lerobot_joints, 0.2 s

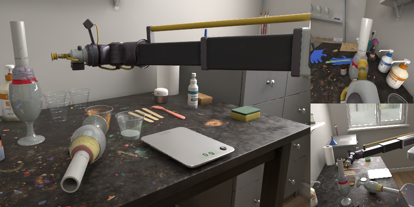R joints -64 86 181 181 93 -58 63, 310 920 244, -54 84 0, 78 50 38, 40. Torso joints 561. Camera -441 509 328, 95 14 -27, 15 -99 0
{"j1.pos": -64.4, "j2.pos": 86.1, "j3.pos": 181.0, "j4.pos": 181.0, "j5.pos": 92.6, "j6.pos": -58.2, "j7.pos": 63.0, "grip.pos": 100, "t1.pos": 560.7}

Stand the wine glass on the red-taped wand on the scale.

{"j1.pos": -64.4, "j2.pos": 86.1, "j3.pos": 181.5, "j4.pos": 181.5, "j5.pos": 92.6, "j6.pos": -58.1, "j7.pos": 63.0, "grip.pos": 0, "t1.pos": 560.7}
